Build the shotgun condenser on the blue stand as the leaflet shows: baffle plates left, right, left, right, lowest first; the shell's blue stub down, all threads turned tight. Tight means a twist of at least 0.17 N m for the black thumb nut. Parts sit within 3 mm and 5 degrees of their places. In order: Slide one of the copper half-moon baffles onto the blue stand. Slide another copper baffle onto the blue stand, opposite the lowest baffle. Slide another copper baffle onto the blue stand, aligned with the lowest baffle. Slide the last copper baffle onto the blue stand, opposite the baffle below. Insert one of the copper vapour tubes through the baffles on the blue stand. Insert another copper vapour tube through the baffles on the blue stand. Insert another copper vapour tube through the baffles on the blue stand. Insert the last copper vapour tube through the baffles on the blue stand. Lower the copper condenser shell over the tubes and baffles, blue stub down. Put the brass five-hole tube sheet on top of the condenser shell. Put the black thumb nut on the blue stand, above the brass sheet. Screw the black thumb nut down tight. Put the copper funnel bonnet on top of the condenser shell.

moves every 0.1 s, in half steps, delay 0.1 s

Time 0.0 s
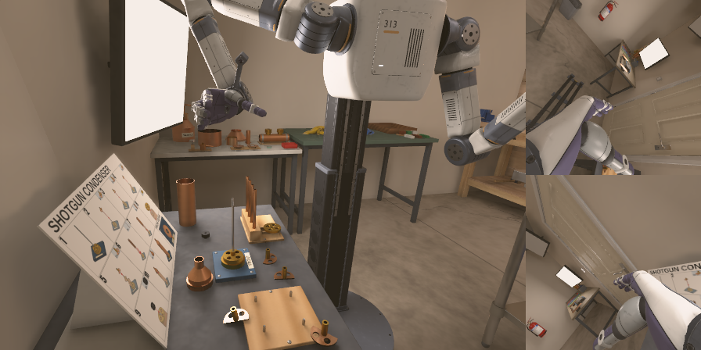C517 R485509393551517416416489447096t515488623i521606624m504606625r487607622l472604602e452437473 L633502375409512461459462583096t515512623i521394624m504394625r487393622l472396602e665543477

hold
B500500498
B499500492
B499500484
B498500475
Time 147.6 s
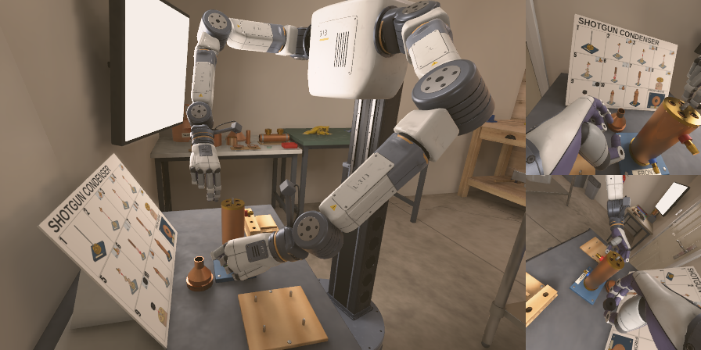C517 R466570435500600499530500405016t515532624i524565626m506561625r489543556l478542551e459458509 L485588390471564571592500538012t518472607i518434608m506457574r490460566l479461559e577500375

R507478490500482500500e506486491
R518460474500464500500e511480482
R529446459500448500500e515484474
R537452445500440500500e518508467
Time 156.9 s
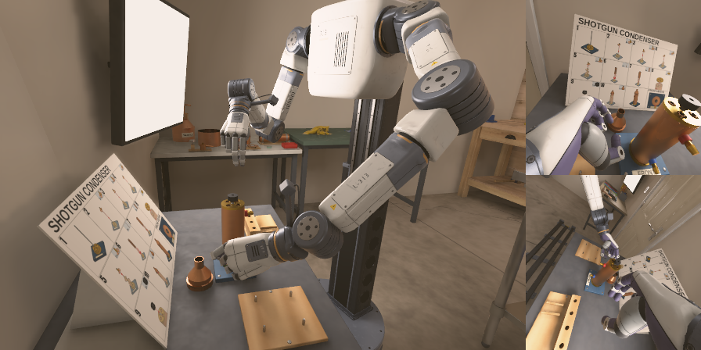C517 R484551462500600499488499401035t515521624i524571625m507572625r490540566l478539560e512543555 L485588390471564571592500539012t518472607i518434608m506457574r490460566l479461559e577501375

R501502532
R500502510
hold
hold
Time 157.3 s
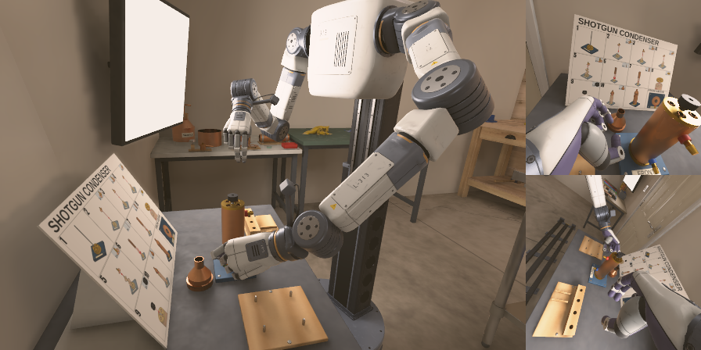C517 R485552469500600499488499401035t515521624i524571625m507572625r490540566l478539560e514543558 L485588390471564571592500539012t518472607i518434608m506457574r490460566l479461559e577501375

hold
Lt500501501i499498502m500500501
Lt500507509i499491511m499499512
Lt500519516i500476517m498489532
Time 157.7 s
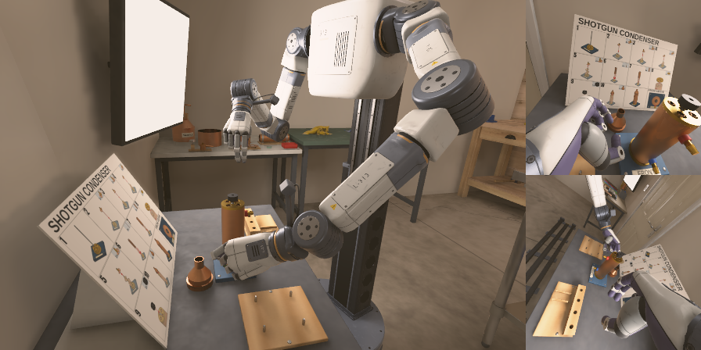C517 R485552469500600499488499401035t515521624i524571625m507572625r490540566l478539560e514543558 L485588390471564571592500539013t518473607i517433610m506457575r490460566l479461559e577501375

Lt499531515i503467513m499460546
Lt499530507i506473504m501441536
Li506487499m502456516
Lt498509499i504496499m502475502
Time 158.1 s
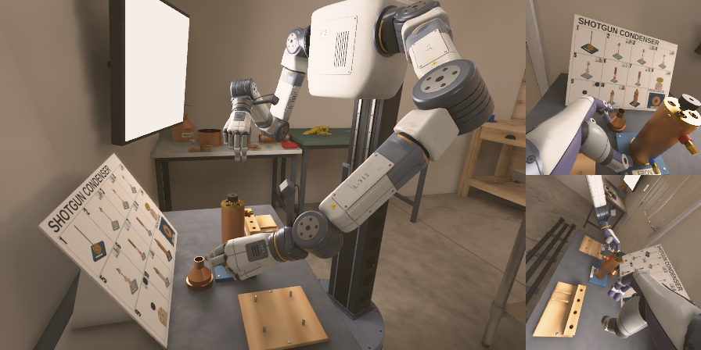C517 R485552468500600499488499401035t515521624i524571625m507572625r490540566l478539560e514543558 L485588390471564571592500538093t517508624i522397625m506404626r490460566l479461559e577501375

Lt498504499m500490499
Lm500494500
hold
L502492503498494497500t500485501i500512501m500512500
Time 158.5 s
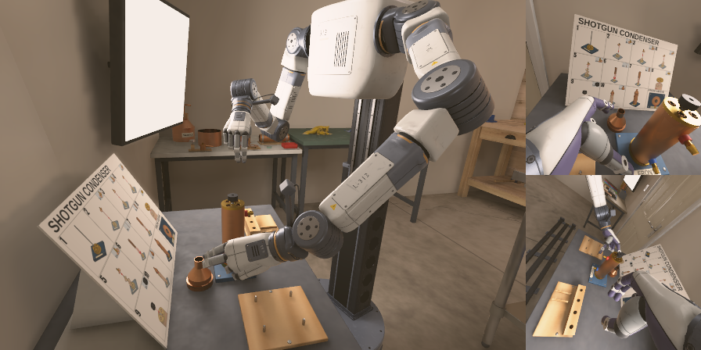C517 R485552468500600499488499401035t515521624i524571625m507572625r490540566l478539560e514543558 L485588390471564571592500538096t515512623i524394624m506394625r490460566l479461559e577501375

L506478508491484492500t500484501m500512500
L508464514488474487500t500486501i500512500m500512500
L511454519484466482500t500488500i500510500m500512500
L514450522483464480500t500486500i500512500m500512500
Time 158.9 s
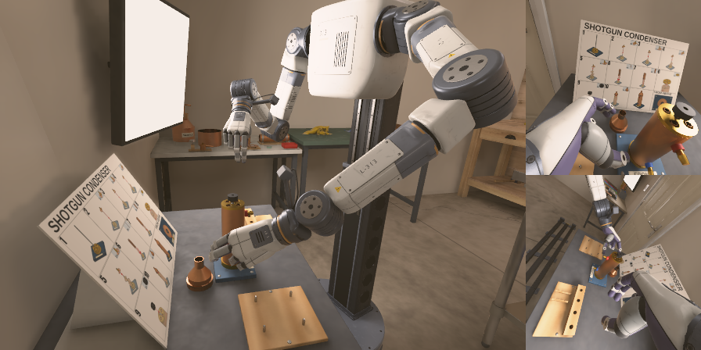C517 R485552468500600499488499401035t515521624i524571625m507572625r490540566l478539560e514543558 L486582392466572560584496554068t515493625i523411626m506410625r490460566l479461559e587496371

L514448522482462479500t500487500i500511500m500512500e548494494
L511452522482462479500t500489500i500511500m500512500e525496497
L510452520483462480500t500502500i500501500m500501500
L508452521485462479500t501497499i500503499m500502499r500500498l500500499
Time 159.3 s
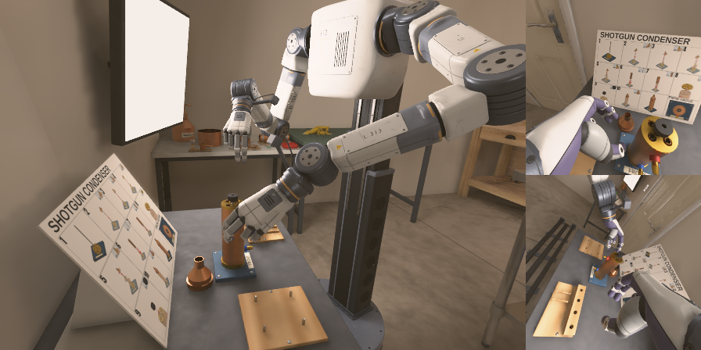C517 R485552469500600499488499401035t515521624i524571625m507572625r490540566l478539560e514543558 L488572396463584540566493575043t515481625i523423626m506423625r490460566l479461559e594495370

L510450520483462477500t500498500i500505500m500505500r499500500l500500501
L508452521482462479500i500505500m500505500l500500501
L509454523482462479500t500498500i500504500m500504500r500500501
L503458525483462477500t500496500r501500500
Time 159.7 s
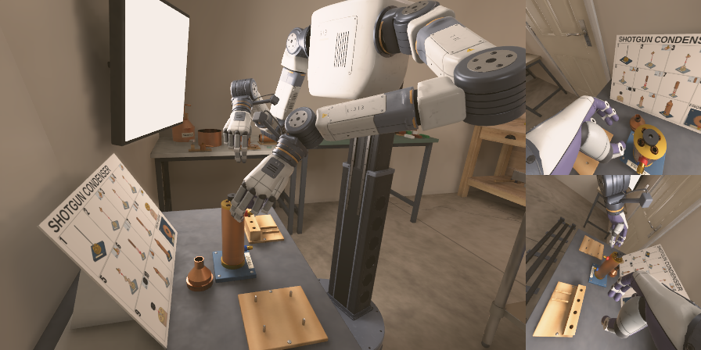C517 R485552468500600499488499401035t515521624i524571625m507572625r490540566l478539560e514543558 L491562399468593520542495591037t515479624i523427625m506427625r490460566l479461560e586496371

L496462525485462476500t500501500i501500500m501500500e414510521
L489472528489462476500t500496500i500502500m500502500r500500499l500500499e403510530
R498500501 L478480531491462474500t500501500i500501500m500501500r499500500l501500500e397512539
L471488534494460472500
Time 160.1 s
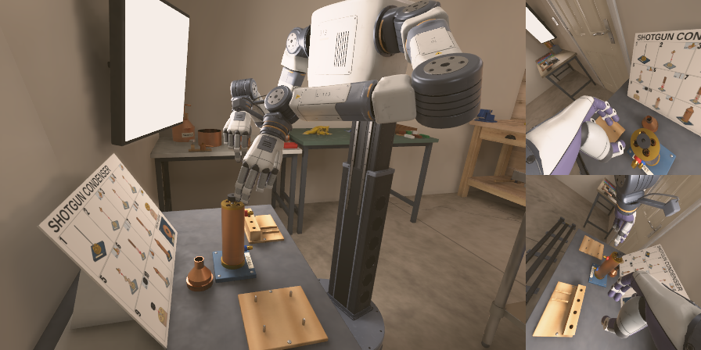C517 R485552468500600499488499401035t515521624i524571625m507572625r490540566l478539560e514543558 L490555404480598505515498599032t515476624i524429625m506429625r490460566l479461559e568498377

L463496537497460472500i500499500
L465500536498466474500e405508560
L470500530499472481500e423490547
L480500517499482488500e449484528
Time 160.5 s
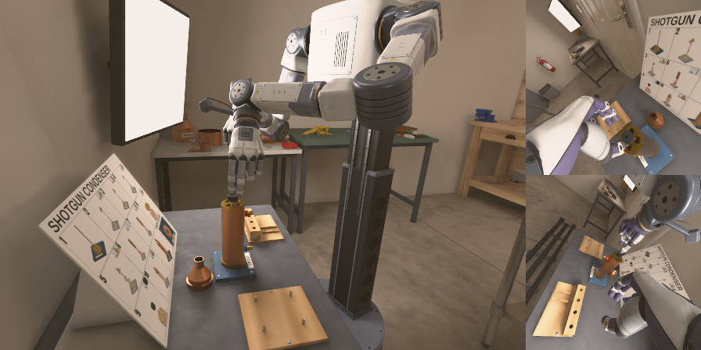C517 R484552469500600499488499401035t515521624i524571625m507572625r490540566l478539560e514543558 L483554411497600501490499599035t515478624i524428625m506429625r490460566l479461560e549500388

hold
L500500500500498497500
L502500499
hold
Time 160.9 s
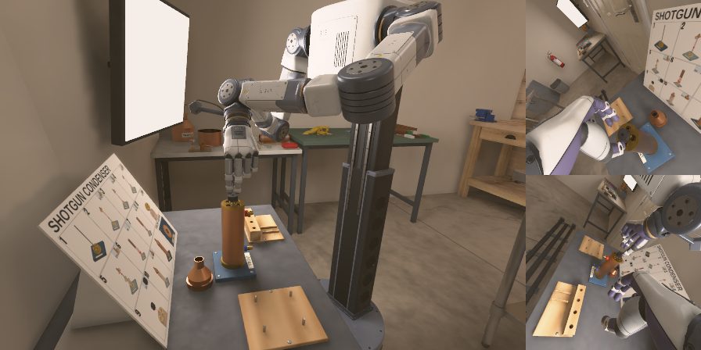C517 R485552469500600499488499401035t515521624i524571625m507572625r490540566l478539560e514543558 L483554412500600500486500599035t515478624i524428625m506429625r490460566l479461560e546499390

hold
hold
L500514500e496492498
L499526498e494490499
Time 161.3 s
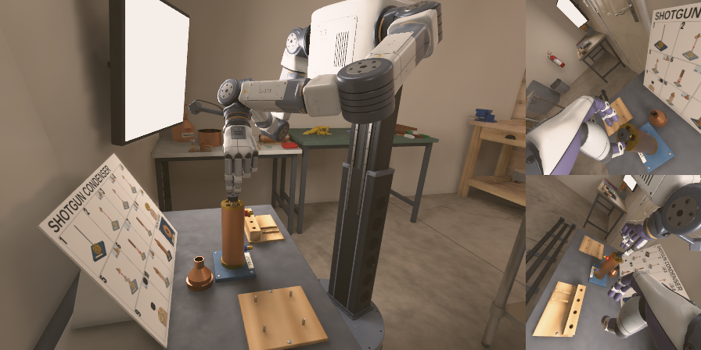C517 R485552469500600499488499401035t515521624i524571625m507572625r490540566l478539560e514543558 L482555412500600500486500599035t515478624i524428625m506429625r490460566l479461560e546498390

L499532498e496496501
L500530500500502500500
L500520500
L500506500
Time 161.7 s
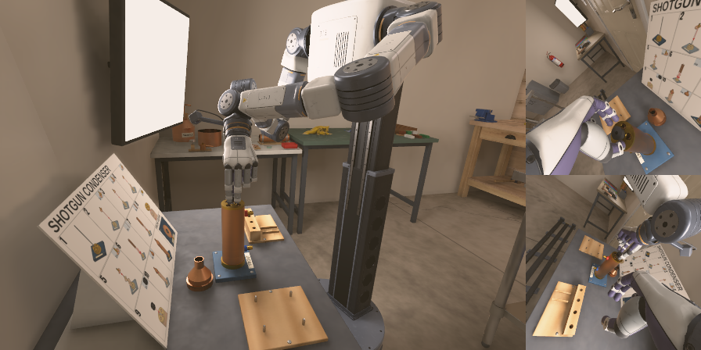C517 R485552469500600499488499401035t515521624i524571625m507572625r490540566l478539560e514543558 L482561412500600500487500599035t515478624i524428625m506429625r490460566l479461560e545498390

hold
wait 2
L500500500499500498500
Lt500495500i500505500m500505500
hold
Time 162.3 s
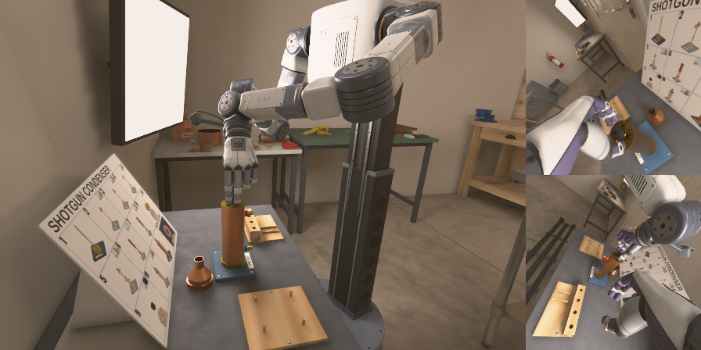C517 R485552469500600499488499401035t515521624i524571625m507572625r490540566l478539560e514543558 L482561412500600500487500599034t515478624i524429625m506429625r490460566l479461560e545498390

Lt500495500i500505500m500505500
Lt500501500i500505500m500505500
Lt500501500i500505500m500505500
Li500505500m500505500
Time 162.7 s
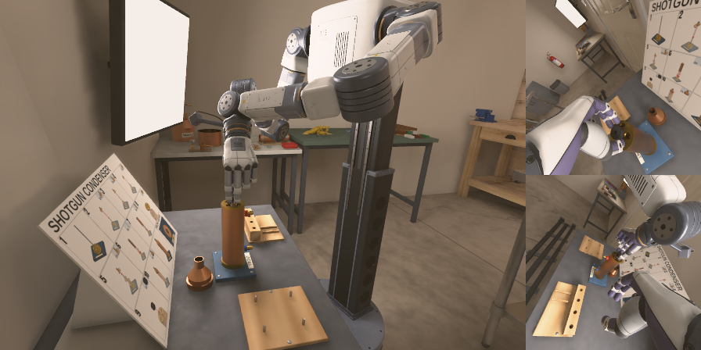C517 R485552469500600499488499401035t515521624i524571625m507572625r490540566l478539560e514543558 L482561412500600500487500599024t515475625i524436625m506436625r490460566l479461560e545498390

Li500505500m500505500
Li500505500m500505500
Li500505500m500505500
Lt500493499i499502499m500502499
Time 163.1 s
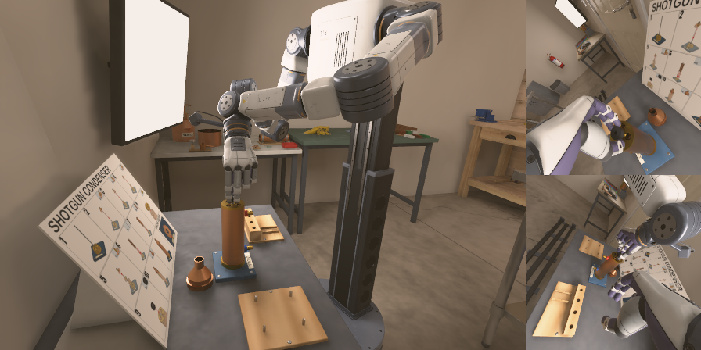C517 R485552469500600499488499401035t515521624i524571625m507572625r490540566l478539560e514543558 L482561412500600500487500599020t515476625i524441626m506441626r490460566l479461560e545498390

Lt501486497i499504498m500504497r500500497l500500498
Lt502479495i498507497m499507496l500500497
Lt502480494i498508497m499508496r500500497l501500497
Li498510497m499510496r500500497l501499497
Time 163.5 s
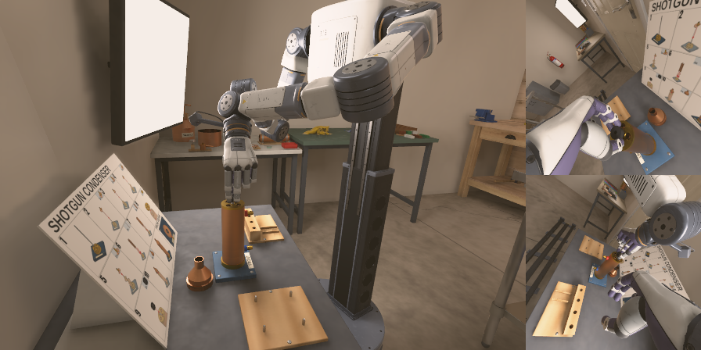C517 R485552469500600499488499401035t515521624i524571625m507572625r490540566l478539560e514543558 L482561412500600500487500599017t515473624i523441625m506441625r490460563l479461557e545498390

Lr500500497
Lr500500497l500500498
Lt502481495r500499497l500500498
hold
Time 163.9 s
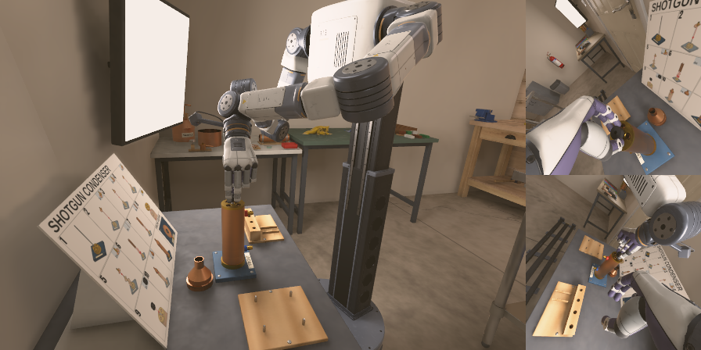C517 R485552469500600499488499401035t515521624i524571625m507572625r490540566l478539560e514543558 L482561412500600500487500599017t515473624i524441626m506442625r490460560l479461554e545498390

L500500500500524500500r500499497l500499498
L499500498500568500500
L499500498500604500500e549456442
L500500500500616500500t501481494r500499499l500499499
